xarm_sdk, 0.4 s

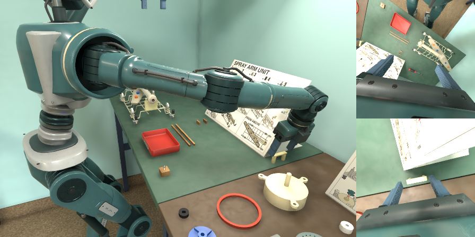R 504 -529 51, 9 28 -96, 96 -29 0, 70. L 351 -27 493, 0 2 -100, -1 100 2, 110. Base. Camera -181 -807 466, 58 70 -42, 77 -64 0
right.set_servo_cartesian([504.1, -529.1, 50.8, 179.8, -16.9, 73.0])
right.set_gripper_position(541)
left.set_servo_cartesian([350.8, -26.6, 492.9, 179.0, -0.2, -179.2])
left.set_gripper_position(850)
base.move(0.0, 0.0, 0.0)

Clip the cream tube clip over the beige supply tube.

right.set_servo_cartesian([508.1, -522.1, 27.9, 180.2, -17.1, 72.8])
left.set_servo_cartesian([351.0, -26.7, 492.9, 179.0, -0.2, -179.2])
base.move(0.0, 0.2, 0.0)
